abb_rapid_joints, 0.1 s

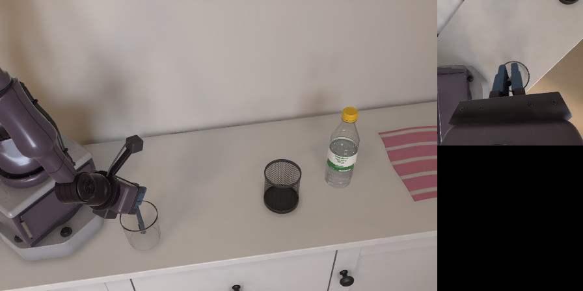R joints 29 25 22 144 54 37 25, 220 84 954, -8 64 -77, 99 13 0, 9. Camera 740 -250 1646, -47 54 -70, 79 61 -5
MoveAbsJ [28.8,24.9,22.2,144.0,53.7,37.1,24.9], vmax, fine, tool0;
g_MoveTo 8.7;

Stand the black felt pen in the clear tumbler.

MoveAbsJ [29.0,28.0,22.3,143.6,54.9,34.7,22.3], vmax, fine, tool0;
g_MoveTo 0.1;
